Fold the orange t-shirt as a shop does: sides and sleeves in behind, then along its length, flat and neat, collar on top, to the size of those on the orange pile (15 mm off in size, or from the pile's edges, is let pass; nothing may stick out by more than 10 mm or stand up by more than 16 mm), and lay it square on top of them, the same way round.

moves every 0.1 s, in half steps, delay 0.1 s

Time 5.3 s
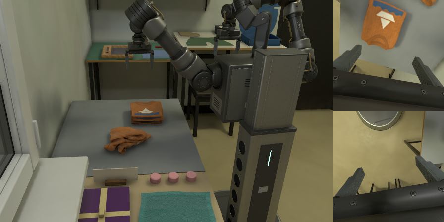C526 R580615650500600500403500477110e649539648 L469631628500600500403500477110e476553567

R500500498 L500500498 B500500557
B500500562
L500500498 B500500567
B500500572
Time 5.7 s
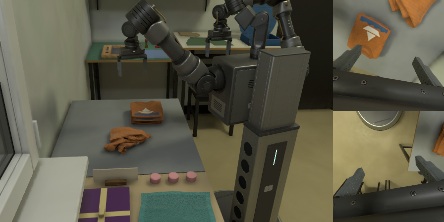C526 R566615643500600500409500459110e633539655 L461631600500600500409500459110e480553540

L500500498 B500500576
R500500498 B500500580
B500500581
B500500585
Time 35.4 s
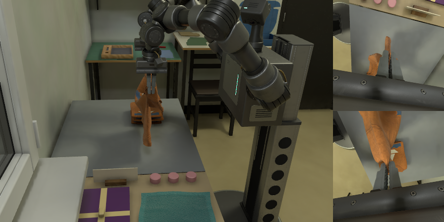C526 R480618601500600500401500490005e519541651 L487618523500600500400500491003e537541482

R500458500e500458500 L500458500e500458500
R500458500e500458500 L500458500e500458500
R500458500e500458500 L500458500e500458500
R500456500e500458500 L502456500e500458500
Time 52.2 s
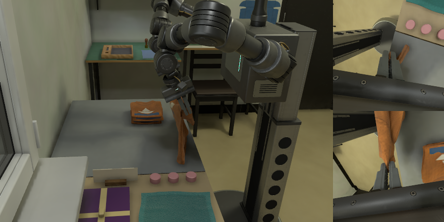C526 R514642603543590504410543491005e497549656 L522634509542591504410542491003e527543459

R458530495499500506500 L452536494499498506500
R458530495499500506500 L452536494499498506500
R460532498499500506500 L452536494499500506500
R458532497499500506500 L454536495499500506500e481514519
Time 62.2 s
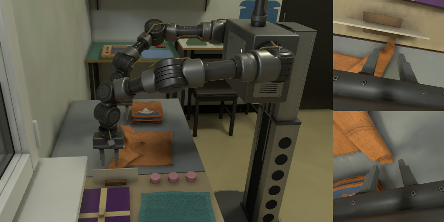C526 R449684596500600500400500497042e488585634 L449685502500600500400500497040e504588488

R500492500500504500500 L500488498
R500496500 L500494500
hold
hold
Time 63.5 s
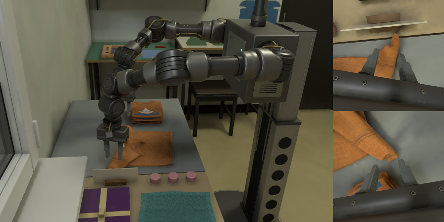C526 R452678594500600500403500526042e488582637 L453678503500600500403500526040e505580483

R518476491500538498500 L523480510500538500500
R518478491500538498500 L523480510500538500500e506482485
R520482491500536500500 L523482510500538500500e507490481
R520484491500536500500e501488508 L523486508500536500500
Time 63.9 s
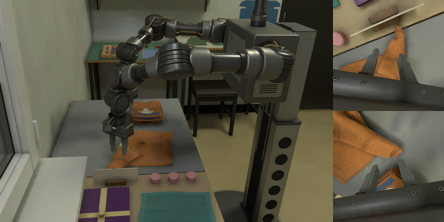C526 R456672592500600500416500554042e488580639 L459673506499600500416499554040e507575478

R520486491500538500500e502482502 L523488510500536500500
R520490491500538500500 L523490508500536498500
R522492491500538500500 L523492510500538500500
R521496493500538498500e500496502 L523498510500538500500
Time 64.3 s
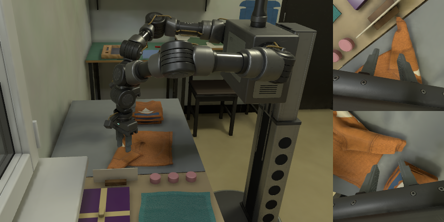C526 R460670590500600500433500575042e488578640 L463671507500600500433500575040e509571476

R521498493500536498500e500490500 L523500510500536500500
R522500491500536500500e500494500 L523500508500536500500
R524502492500538500500e500502502 L525500508500538500500e503498492
R524502492500538500500e500498500 L523500508500538500500e504506488
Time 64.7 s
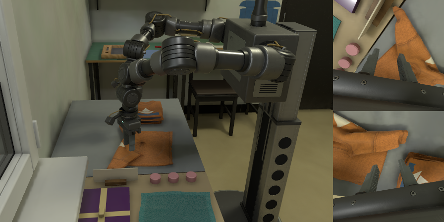C526 R464669589500600500453500588042e488577640 L468671509499600500453500588040e509569475

R524502492500538500500e500492498 L525502508500536498500e504504490
R524502492500538500500e500496498 L523502510500536500500
R526502492500538500500 L523502510500536500500
R528502492500538500500 L525502510500536500500
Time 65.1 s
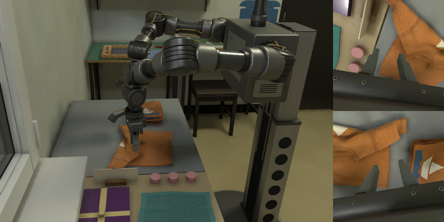C526 R469670587500600500479500598042e488576639 L472671511500600500478500598040e510569473

R525502494500538500500e500498498 L525504508500536500500
R526504492500538500500e501488496 L525504508500538500500
R526504492500536498500 L525504508500536500500
R527504494500538498500 L525504510500536500500
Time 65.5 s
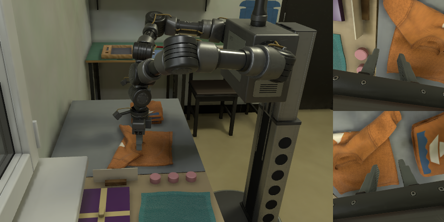C526 R475671585500600500510500600042e488576639 L478672513499600500508500600040e510568473

R527504494500538500500 L523504510500536500500
R527504496500538500500 L523504510498536500500
R525504496500538500500 L525504508500536500500e500504498
R527506496500538500500e501498496 L523504508500536500500e502512488
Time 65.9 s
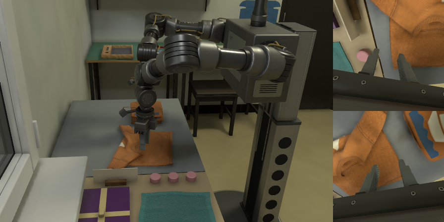C526 R481672584500600500536500593042e488579639 L483673515499600500534501594040e510567473

R527506496500538500500e501488492 L523506506500536500500e502510490
R527504496500538500500e501492494 L523506506500534498500e500502498
R527506498500538500500 L523506508500534498500e500498500
R526506500500538500500 L523506510500536500500
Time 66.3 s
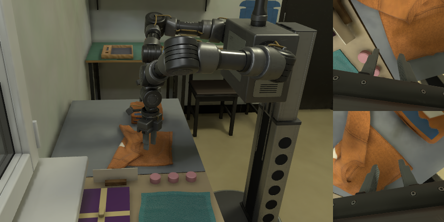C526 R486673583500600500561500580042e488578638 L488674516500600500557500582040e511568472

R524508502500536498500 L523508508500534500500
R524510502500536498500 L523510506500534500500
R526514500500538500500 L521512505500534500500
R526516500500538500500 L521514507500534500500e498514498
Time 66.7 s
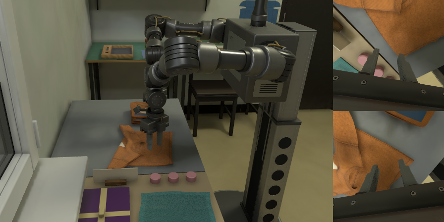C526 R491675584500600500580500561042e488581639 L493676518500600500576500565040e510569472

R526518502500538500500 L521516507500534500500e499528494
R524518502500538500500e497506491 L521518507500534500500e499526494
R526520500500538500500e500498488 L521520505500532500500
R528522500500538500500e498504489 L521520505500534500500
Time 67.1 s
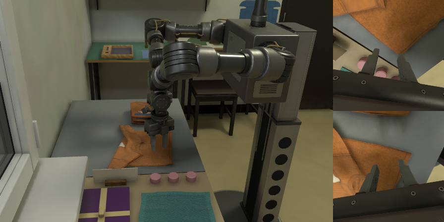C526 R497679584500600500593500536042e488583637 L497680519500600500590500545040e510574472

R528524502500536500500 L521522505498534500500e495524503
R528526504500536500500 L521522505498532500500e499538494
R524524502500534500500 L517520505500530500500e501532496
R522522501500532498500 L516520503500526500500e498520500
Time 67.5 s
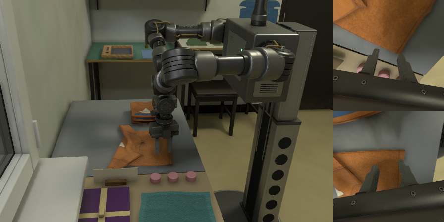C526 R502684584500600500599500510042e488588636 L501684520500600500598500522040e509580471

R516514501500524500500 L514514504500520500500e497510504
R512510502500516500500 L510510504500514500500e497504506
R508510501500510500500 L508508501500508500500
R502500500
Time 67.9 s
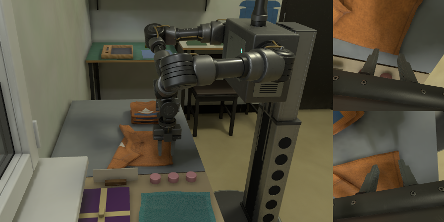C526 R506687584500600500600500494042e488591636 L504687521500600500600500509040e509581472

R500500500500500500500 L500500500
hold
hold
R500506500 L500506500
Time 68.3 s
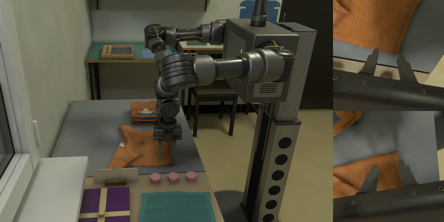C526 R506687584500600500600500493042e488591636 L504687521499600500600501508040e509581472

R500514500 L500514500
R500522500 L500522500
R498528500 L498526500
R498530500 L500530500
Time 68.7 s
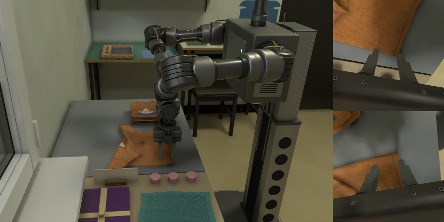C526 R505690584500600500600500493042e488595635 L504691521500600500600500508040e509584473

R498530500 L500530500
R498524500 L500524498500500498500
R498518500 L500516498
R498508500 L500508500
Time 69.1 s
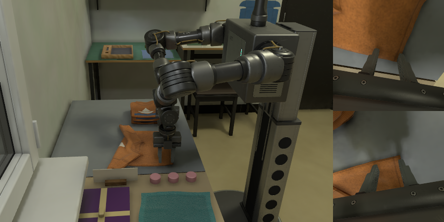C526 R505696584500600500600500493042e489599635 L503696521500600500600500508040e509588473

R500504500500500500497
R502500500500500500508
hold
hold
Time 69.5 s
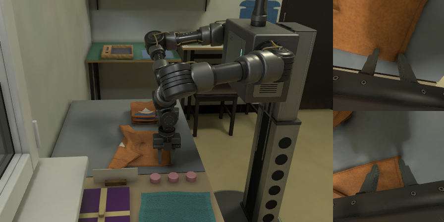C526 R505697584500600500600500493039e489599635 L504697521500600500600500508040e509589473

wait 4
L500502500
R500504500 L500504500
R500506500 L500504500
R500506500 L500504500
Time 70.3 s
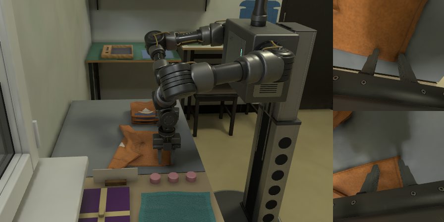C526 R505697584500600500600500493040e489600635 L504697521500600500600500508040e509589473

R500504500 L500504500
R500506500 L500506500
R500506500500500500490 L500506500500500500490
R500504500500500500490 L500504500500500500490
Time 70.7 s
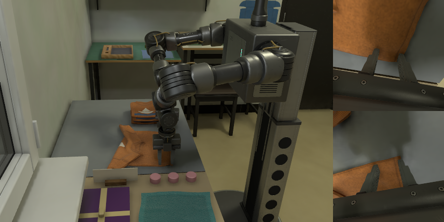C526 R505698584500600500600500494040e489600635 L504698521500600500600500508040e509590473

R500504500500500500490 L500504500500500500490
R500504502500500500503
L500506498500500500504
hold
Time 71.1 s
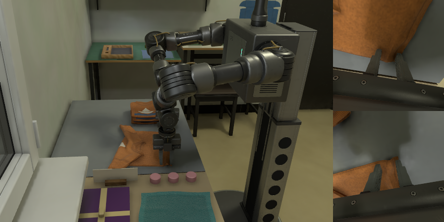C526 R505698584500600500600500494033e489600635 L504698521500600500600500508034e509590473

R500506500500500500490 L500504498500500500490
R500506500502500500490 L500504498500500500490
R500504502502500500490 L500504500500500500490
L498504500500500500490
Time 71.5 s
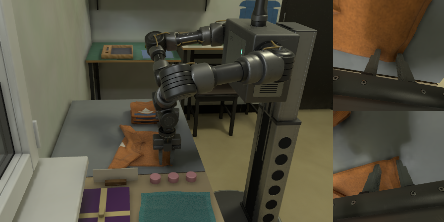C526 R505698584500600500600500494033e489600635 L504698521500600500600500508025e509590473

L498506500498500500503
hold
R498506500500500500503 L500504498
L500504498
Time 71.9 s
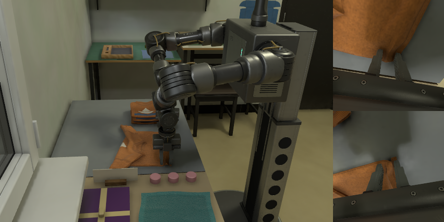C526 R505698584500600500600500494023e489600635 L504698521500600500600500508027e509590473

R498506500500502500495 L500506498500500500490
R498504502 L500504498500500500490
R500504502500500500490 L500504498500500500490
R500506500500500500495 L498506500500500500503
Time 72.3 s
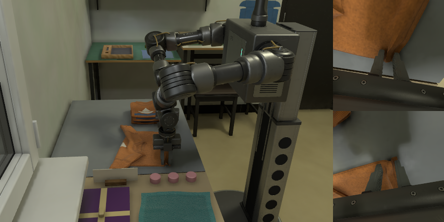C526 R505698584500600500600500493024e489600635 L504698521500600500600500508018e509590473

R500506500500500500504
hold
R500504500500500500490 L500504498500500500490
R500504500500500500490 L500504498500500500490
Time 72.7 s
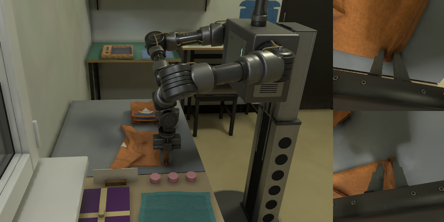C526 R505698584500600500600500494020e489600635 L504698521500600500600500508021e509590473

R500506500500500500490
R500506502500500500503 L498506500500500500503
R498504502500500500494 L498506500500500500495
R500506500502500500493 L500504500500500500493
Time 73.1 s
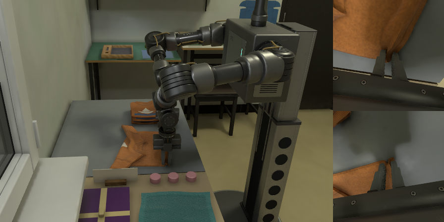C526 R505698584500600500600500494014e489600636 L504698521500600500600500508014e509590473

R500506500502500500493 L500504500500500500493
L498506498
R498504502
hold
